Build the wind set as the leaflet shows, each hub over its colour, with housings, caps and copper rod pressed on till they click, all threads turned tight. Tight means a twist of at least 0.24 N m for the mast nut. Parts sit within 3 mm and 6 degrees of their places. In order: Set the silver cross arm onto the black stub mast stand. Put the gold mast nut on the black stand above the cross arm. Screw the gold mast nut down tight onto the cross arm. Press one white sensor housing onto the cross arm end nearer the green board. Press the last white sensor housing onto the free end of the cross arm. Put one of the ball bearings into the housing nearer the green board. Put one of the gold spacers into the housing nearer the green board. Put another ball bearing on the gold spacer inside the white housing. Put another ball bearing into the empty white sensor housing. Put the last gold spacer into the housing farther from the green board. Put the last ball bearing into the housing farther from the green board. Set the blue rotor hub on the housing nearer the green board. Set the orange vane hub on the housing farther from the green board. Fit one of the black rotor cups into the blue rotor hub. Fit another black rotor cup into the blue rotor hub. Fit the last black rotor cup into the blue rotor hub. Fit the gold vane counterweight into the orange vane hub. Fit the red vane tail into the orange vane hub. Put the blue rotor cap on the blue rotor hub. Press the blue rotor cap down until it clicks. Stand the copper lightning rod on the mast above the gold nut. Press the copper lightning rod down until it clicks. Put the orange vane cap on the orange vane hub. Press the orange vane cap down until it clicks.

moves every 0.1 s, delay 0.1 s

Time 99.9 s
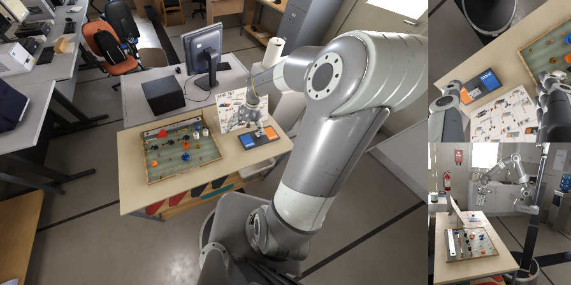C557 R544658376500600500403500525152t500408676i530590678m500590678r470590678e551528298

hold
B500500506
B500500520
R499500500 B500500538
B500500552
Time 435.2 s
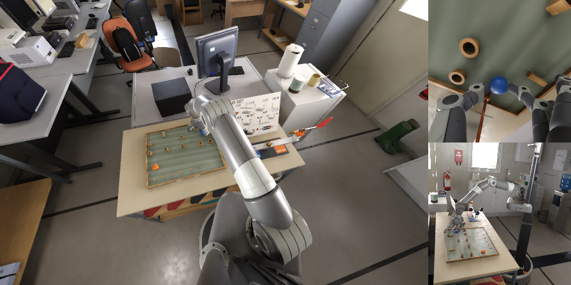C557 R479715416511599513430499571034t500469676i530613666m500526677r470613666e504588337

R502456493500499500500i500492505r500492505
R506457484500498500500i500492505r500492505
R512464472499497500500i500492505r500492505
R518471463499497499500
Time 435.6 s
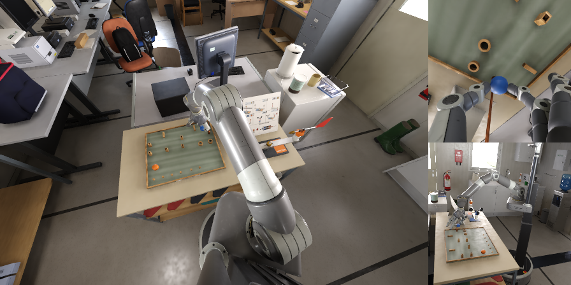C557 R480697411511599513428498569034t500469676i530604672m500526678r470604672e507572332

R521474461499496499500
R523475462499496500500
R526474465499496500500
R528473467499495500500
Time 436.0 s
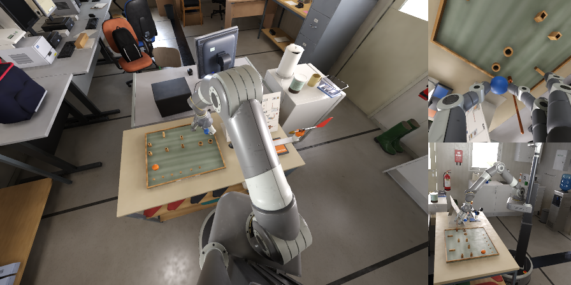C557 R490686395510599514424498565034t500469676i530599675m500526678r470599675e513553321

R530473469499495499500
R533474473499496499500
R536474477499496500500
R540476481499495500500
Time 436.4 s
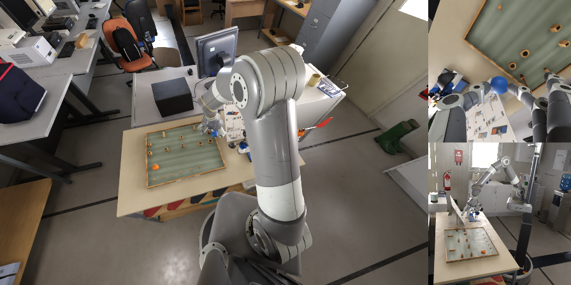C557 R504674382509599515419498559034t500469676i530599675m500526678r470599675e523537308

R544480484499495499500
R547484488499495499500
R548486492499495500500
R549490497499495500500
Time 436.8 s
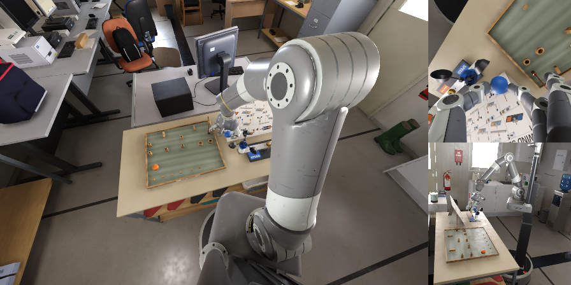C557 R523665375508599515415499552034t500469676i530599675m500526678r470599675e535529298

R549499501500495499500
R544510503500496499500
R535520503500497500500
R525521504500498500500
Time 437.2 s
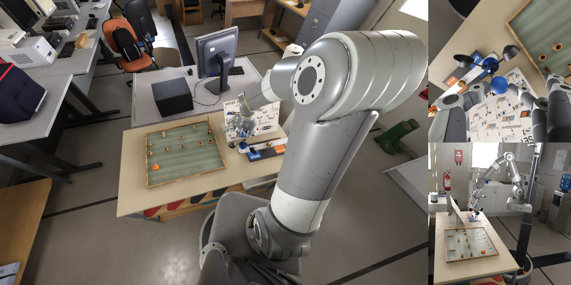C557 R543667376507599516411499546034t500469676i530599675m500526678r470599675e544527296

R514517502
R505510501
R501504500
hold
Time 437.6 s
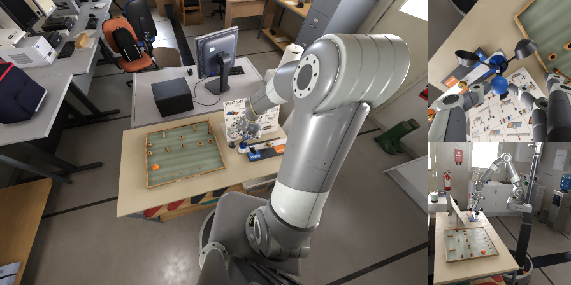C557 R549673377506599516411499545034t500469676i530599675m500526678r470599675e547530301

hold
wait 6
R499500497
R498500493
R496500488499500499500
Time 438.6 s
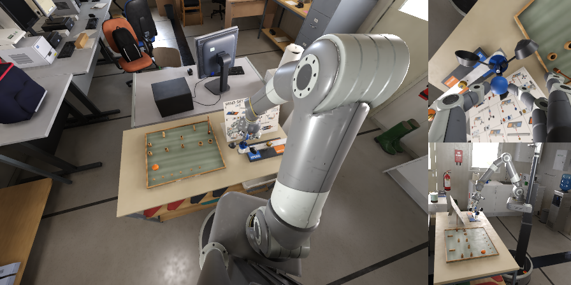C557 R548673376507599516411499545034t500469676i530599675m500526678r470599675e547530301

R494501485
R495503489499500499500
R498504494
R500503498
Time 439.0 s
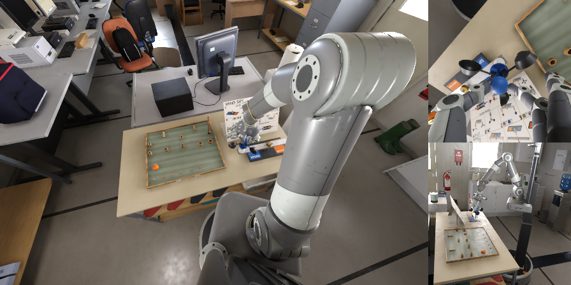C557 R547674371508599515411500545034t500469676i530599675m500526678r470599675e545528299

hold
hold
R500500500
hold
R500501500
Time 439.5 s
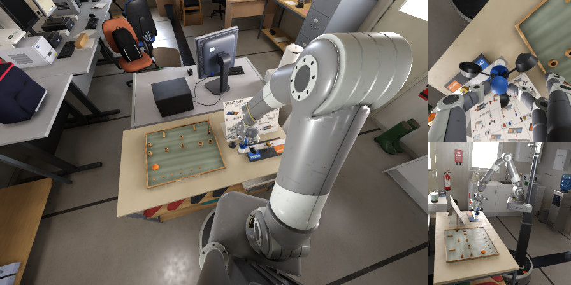C557 R546675370508599514411501545034t500469676i530599675m500526678r470599675e545529299

R500501500
R500502500
R500504500
R500505500
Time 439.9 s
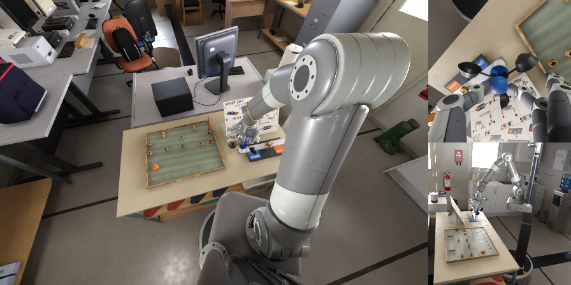C557 R546675370508599514411501545034t500469676i530599675m500526677r470599675e545529300

R500505500
R500504500
hold
hold
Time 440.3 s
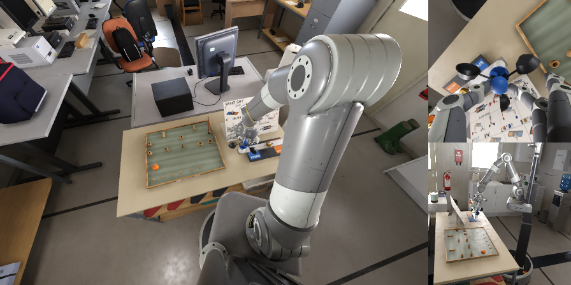C557 R546677370508599514411501545034t500469676i530599675m500526677r470599675e545530301

Rt500510497m500486496
Rt500503499m500496499
Rt500499500m500501500
Rt500498500m500502500
Rt500497500m500503500
Rt500497500
Rt500497500
Rt500499500i500507496m500502500r500507496
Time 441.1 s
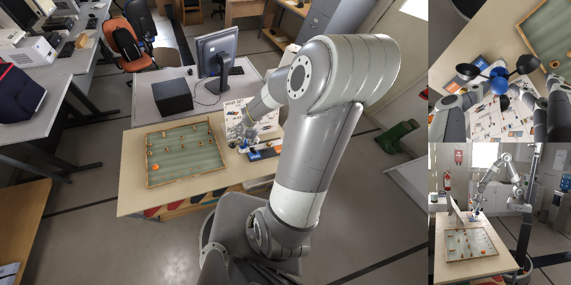C557 R546677370508599514411501545041t500465676i530599675m500530678r470599675e545530302

Ri500514491m500502500r500514491
Ri500515491m500502500r500519487
Ri500514490r500517488
Ri500513490m500501500r500512491
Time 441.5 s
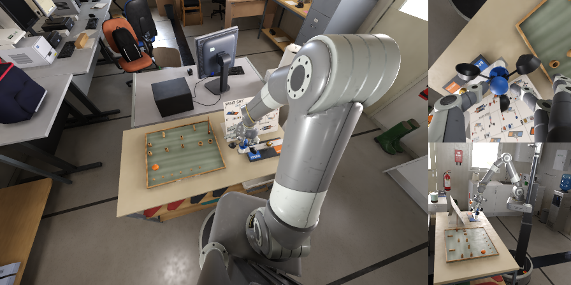C557 R546677370508599514411501545044t500465676i530613667m500532678r470614665e545530302

Ri500510492r500507494
R500498500t500504500i500507494m500496500r500504497
R500493500
R500489499t500504500m500496500
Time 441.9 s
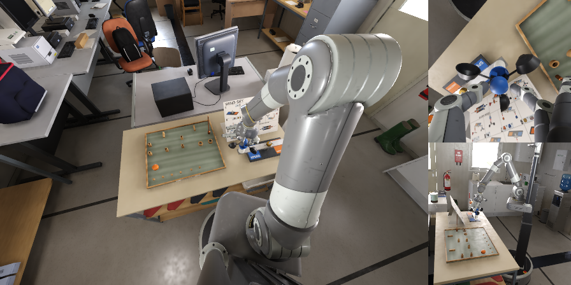C557 R546677370508599514411501545042t500466676i530624658m500531678r470623659e545530301

R501487499t500504500m500496500
R501488499t500504500m500496500
R500493500t500504500m500496500
R500498500t500504500m500496500
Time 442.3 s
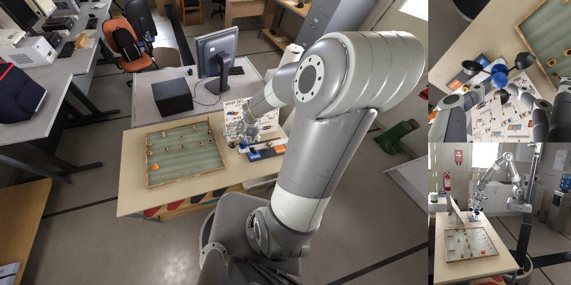C557 R546671370508599515411501545032t500471676i530622659m500526678r470625657e545527297

Rt500504500m500496500
Rt500504500m500496500
Rt500504500m500496500
Rt500504500m500496500
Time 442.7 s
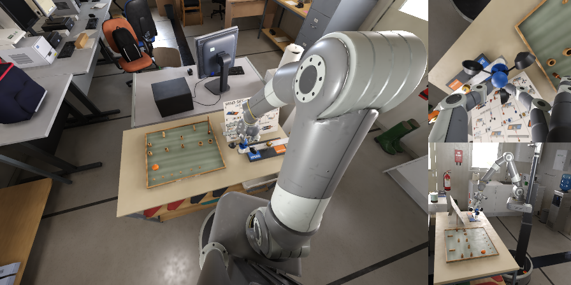C557 R546671370508599514411501545022t500475675i530622659m500521678r470625657e545527297

Rt500504500m500496500
Rt500504500m500496500
Rt500504500m500496500
R500501500t500504500m500496500
R500505500t500504500m500496500
R500509500t500504500m500496500
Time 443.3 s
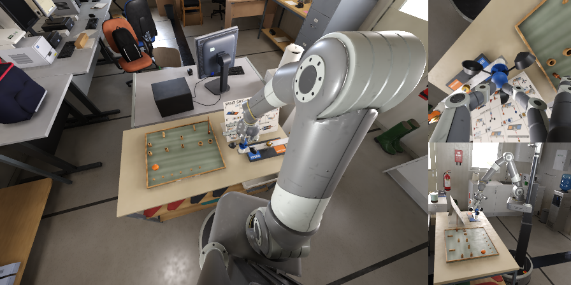C557 R546672370508599514411501545010t500481675i530622659m500515678r470625657e545527297

R500510500t500504500m500496500
R501512499t500504500
R502513499t500499500
R502516499
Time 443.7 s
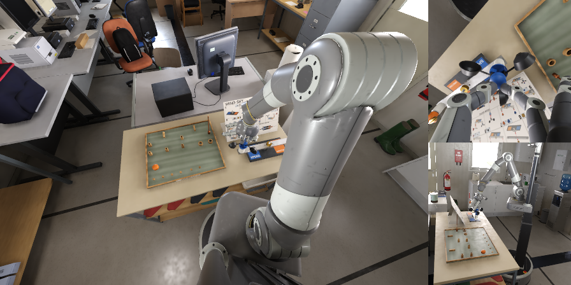C557 R546673371508599515411500545005t500483676i530622659m500512676r470625657e545528299

R502517499
R502518498
R503518498t500500501
R503516498m500501503
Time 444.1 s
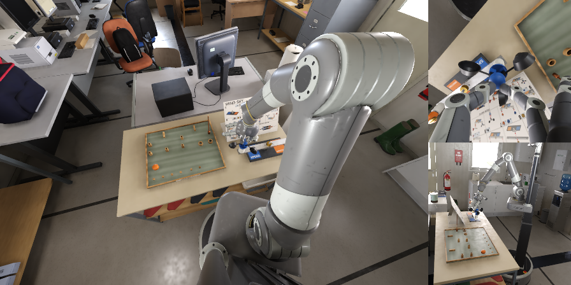C557 R546673372508598515411500545007t500480676i530622659m500510675r470625657e545528300

R503511498t500501499m500504502
R503505498t500505498i500500499m500499501r500496503
R503499498i500497502r500493506
R502494499i500496503r500493506
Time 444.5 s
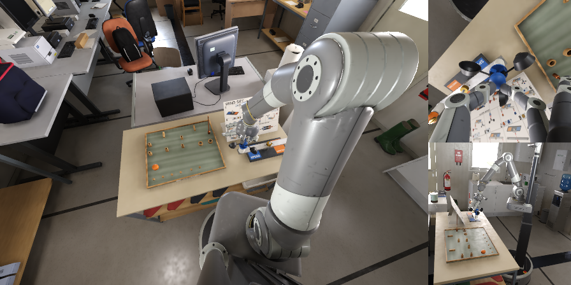C557 R546673370508599515411500545006t500482675i530621661m500511675r470622659e545528298

R501495499t500503499i500498502m500497499r500493506
Rt500503499i500499501m500496498r500492506
Rt500498501i500508494m500503502r500505496
Rt500501502i500511491m500501503r500510492
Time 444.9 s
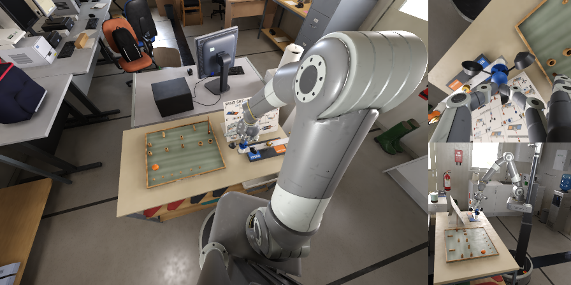C557 R546671370508599514411501545000t500485674i530614666m500507675r470614666e545527297

hold
Rt500503501m500497501
R500498500t500493500i500502498m500510500
R500492500t500484500m500520500
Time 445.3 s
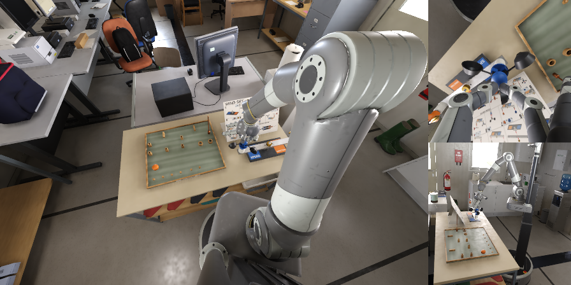C557 R546671370508599514411501545000t500486676i530624657m500509678r470624657e545527297

R498483502t500482500m500521500
R491473507499500501500
R482470515
R472478525498500502500
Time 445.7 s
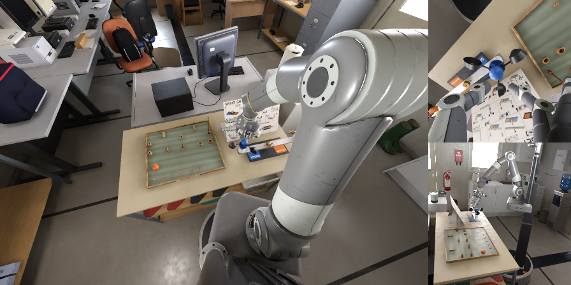C557 R544662372507599514411500545037t500469676i530624657m500529678r470625657e545525293

R463490532497499502500
R460499536497499502500
R459503536497499503500
R459504535498499503500
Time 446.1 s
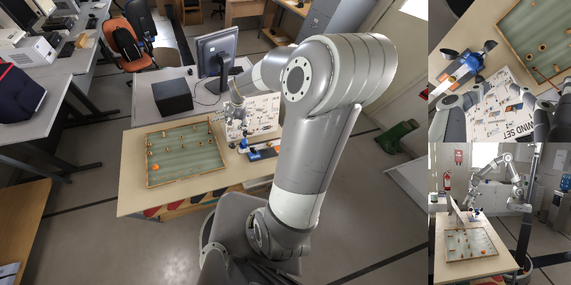C557 R528658386504599510410500544040t500467676i530625657m500531678r470625657e542529300

R459505535498499503500
R459505536498499503500
R459505536498499503500
R460504535498499503500
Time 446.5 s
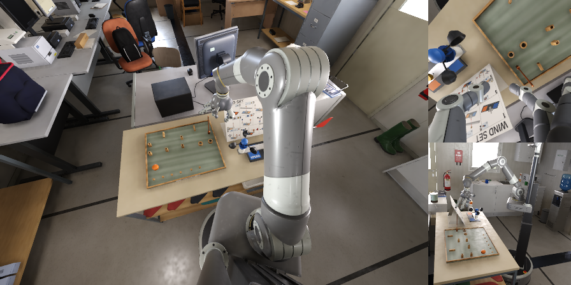C557 R509660402500600505410498543040t500467676i530625657m500531678r470625657e536540315

R461509533499499503500
R466522529499500503500
R475536522499500503500
R487547512
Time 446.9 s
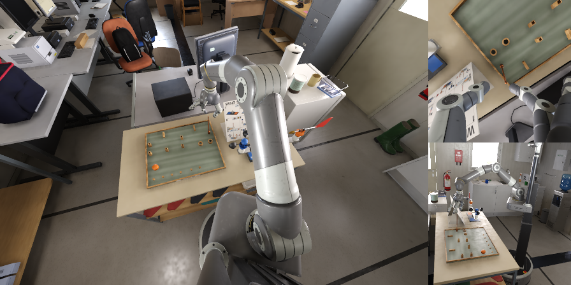C557 R493667415497600502409496542040t500467676i530625657m500531678r470625657e529555329

R497551504
R501548500
R502540500
R501527499
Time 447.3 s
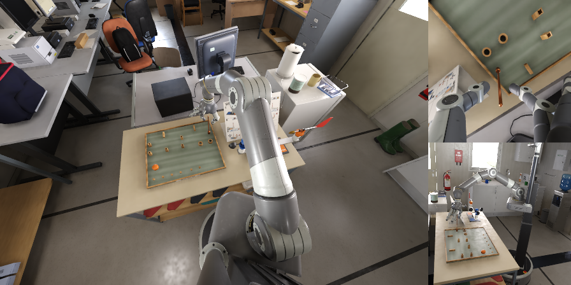C557 R491688417496600501409495542040t500467676i530625657m500531678r470625657e526568337

R501515499
hold
R501501500
R500500500
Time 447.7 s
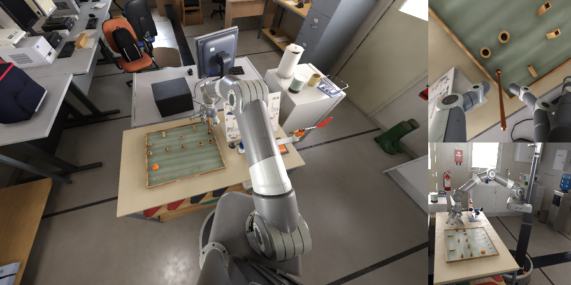C557 R491694417495600502409495542040t500467676i530625657m500531678r470625657e526572339

hold
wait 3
R500504501
R500508501
R500514501
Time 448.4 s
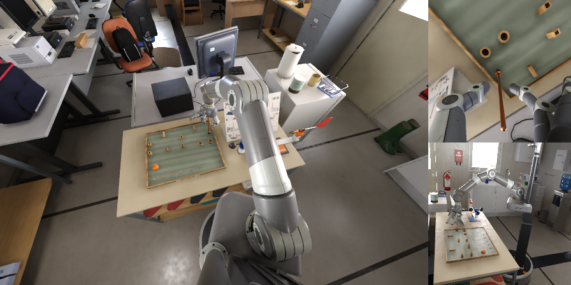C557 R491695418495600502409495542040t500467676i530625657m500531678r470625657e526572339

R500517501
R500514501
R501509500
R501504500
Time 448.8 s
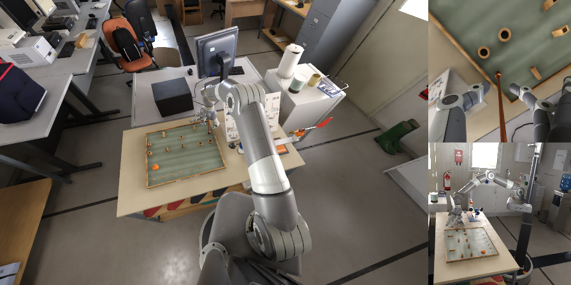C557 R491701418495600502409495542040t500467676i530625657m500531678r470625657e525577341

hold
hold
Rt500504500m500496500
Rt500505500m500495500
Rt500505500m500495500
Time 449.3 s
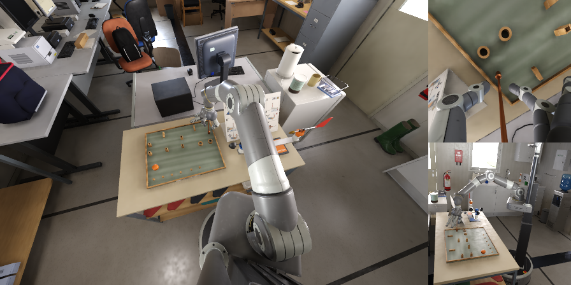C557 R491702418495600502409495542037t500468676i530625657m500529678r470625657e525577341

Rt500505500m500495500
Rt500505500m500495500
Rt500505500m500495500
Rt500505500m500495500
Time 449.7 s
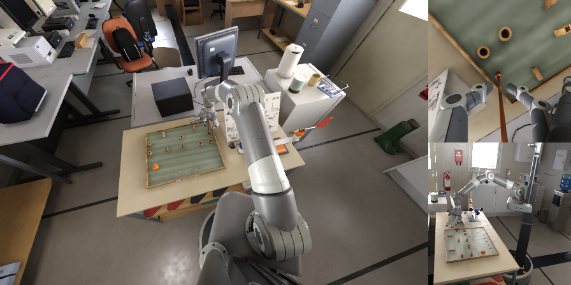C557 R491702418495600502409495542026t500474676i530625657m500523678r470625657e525577341

Rt500505500m500495500
Rt500505500m500495500
Rt500505500m500495500
Rt500505500m500495500
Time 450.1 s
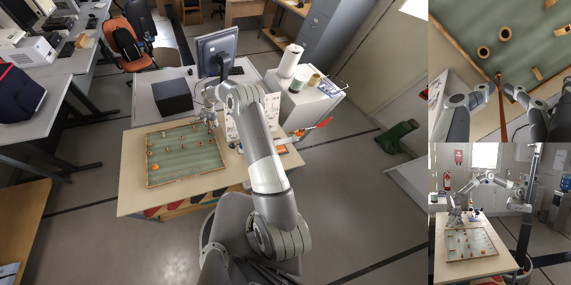C557 R491702418495600502409495542014t500480676i530625657m500517678r470625657e525577341

Rt500505500m500495500
Rt500505500m500495500
Rt500505500m500495500
Rt500505500m500498500
Rt500504498i500498501m500493497r500499501
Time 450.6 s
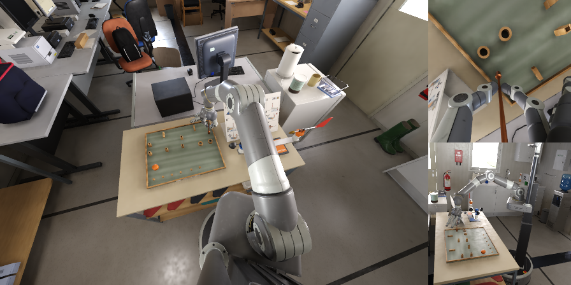C557 R491702418495600502409495542004t500485676i530625657m500512679r470625657e525577341

Rt500508496i500493506m500485493r500495504
Rt500512494i500493506m500478489r500491507
Ri500492506m500480490r500492507
Rt500512494i500492506m500479490r500492506
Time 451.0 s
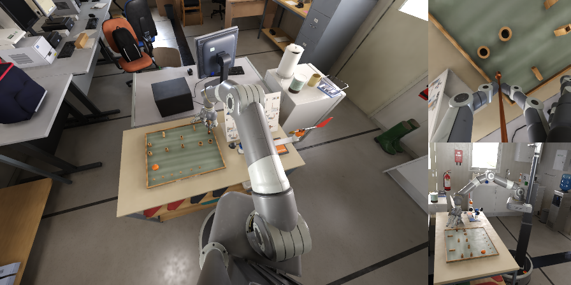C557 R491702418495600502409495542000t500487676i530620661m500511678r470620661e525577341

Ri500492506r500492506
Ri500492505r500492505
Rt500512495i500492505r500492505
R500499500i500492505r500492505
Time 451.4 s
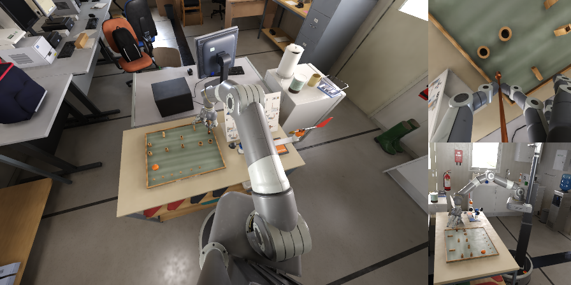C557 R491702418495600502409495542000t500487675i530610668m500510678r470610668e525577341

R500493500i500492505r500492505
R501486499i500492504r500493504
R506474498
R513464496
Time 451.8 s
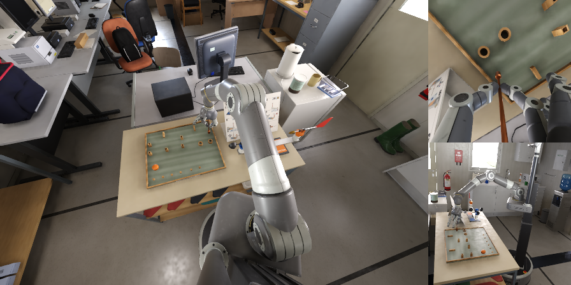C557 R491700418495600502409495542000t500487675i530600674m500510678r470601674e526575340

R521458494i500496501m500480491
R528457492
R531457491
R531457490
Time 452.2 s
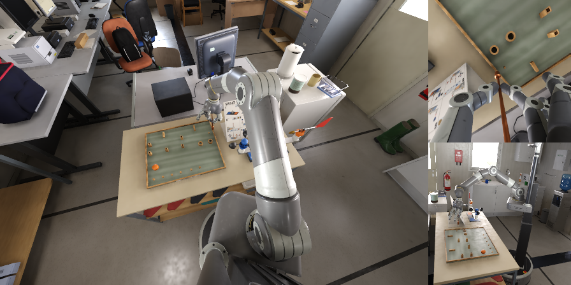C557 R499682416495600503409494542000t500487675i530595676m500510678r470599675e532562334

R531457490
R533458490e513474479
R539466489499501499500
R544476487
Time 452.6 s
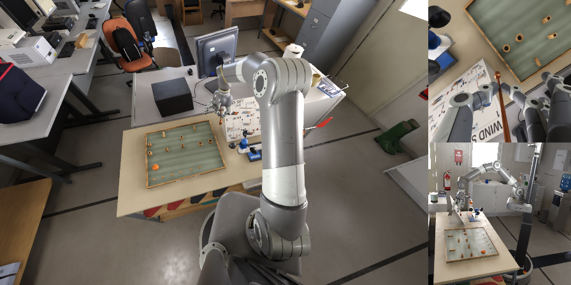C557 R513664411495600503409494542000t500487675i530594676m500510678r470599675e540548325

R549484486
R551487486
R551488485499501500500
R550488485
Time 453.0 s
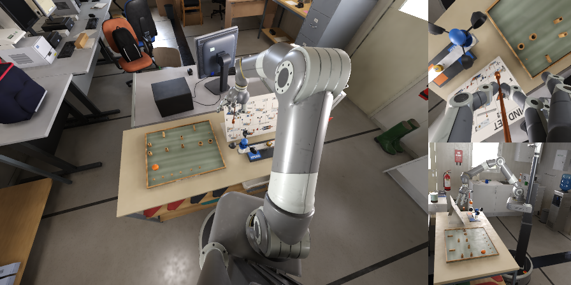C557 R534655405495600503410495543000t500487675i530594676m500510678r470599675e548540317

R551490485
R551493485
R549503486
R547514486500501500500
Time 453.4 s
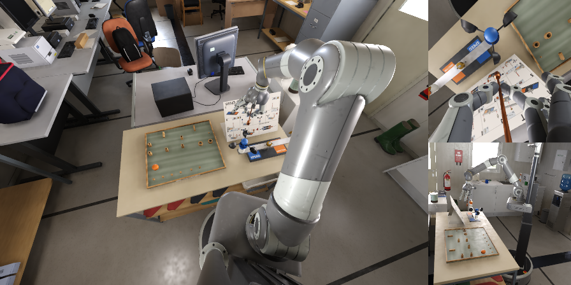C557 R557651399495600502410495543000t500487675i530594676m500510678r470599675e557536310

R546523487
R544528487
R542529487
R541529487
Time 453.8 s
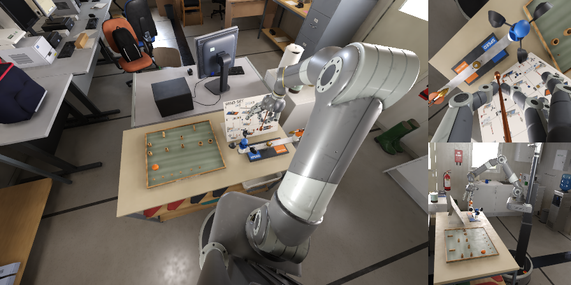C557 R577660393495600502410494544000t500487675i530594676m500510678r470599675e565537310

R538528489500501499500
R532525491
R522519493
R513512496
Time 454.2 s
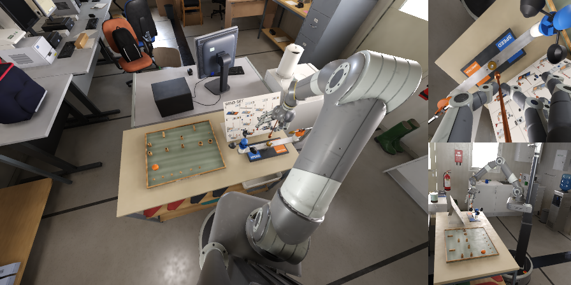C557 R593672388495600502411495545000t500487675i530594676m500510678r470599675e574542313

R506505498
hold
hold
hold
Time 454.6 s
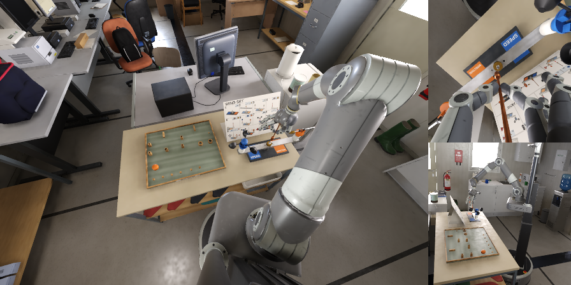C557 R597676387496600502411495545000t500487675i530594676m500510678r470599675e576543313

hold
hold
hold
hold
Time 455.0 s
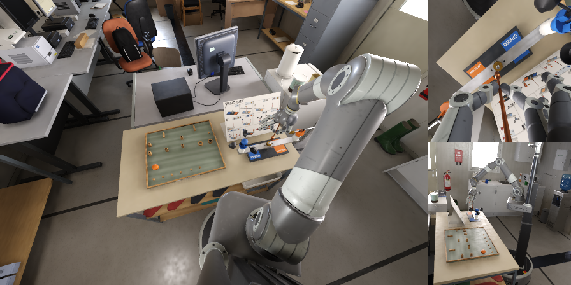C557 R597676387496600502411495545000t500487675i530594676m500510678r470599675e576543313

hold
R499500499500500501500
R499500497
R499501495501500501500
R498501494501500502500
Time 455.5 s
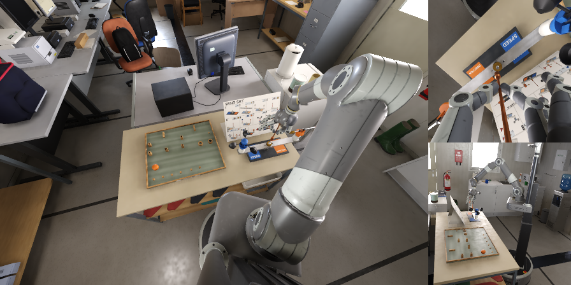C557 R597676386495600502411495545000t500487675i530594676m500510678r470599675e576543313

R498501494501500502500
R498501495
R497501495501500501500
R498500496501500502500
